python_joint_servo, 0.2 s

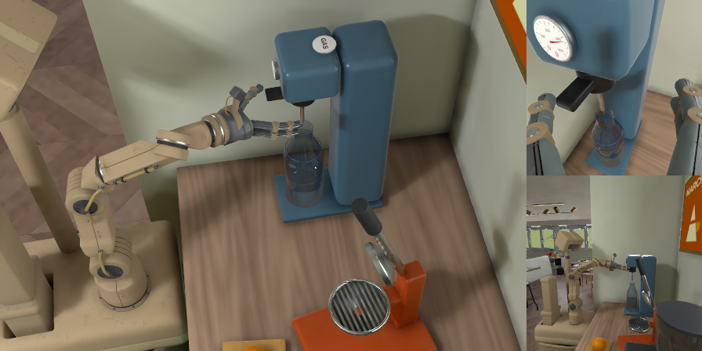R joints 6 -7 72 25 58 37, 439 75 399, 88 41 -24, 42 -91 1, 106, tips 0 -63 122, 10 62 123, -10 61 123. Torso joints 473. Camera 307 -906 1540, 6 59 -81, 98 -17 -5
arm.servo_j([0.104, -0.121, 1.254, 0.442, 1.008, 0.642])
arm.gripper.move(0.106)
arm.move_thumb(0.000, -0.063, 0.122)
arm.move_index(0.010, 0.062, 0.123)
arm.move_middle(-0.010, 0.061, 0.123)
torso.move(0.473)

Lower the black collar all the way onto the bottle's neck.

arm.servo_j([0.106, -0.122, 1.258, 0.452, 1.002, 0.636])
arm.move_index(0.010, 0.061, 0.123)
arm.move_middle(-0.010, 0.061, 0.124)
